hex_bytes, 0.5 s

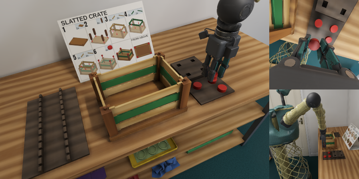R 251 424 483, -1 100 1, 92 1 39, 32. Base. Camera 1361, -6 71 70, 100 9 0

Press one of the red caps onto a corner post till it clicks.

7D64654C0800800800FFF800800800
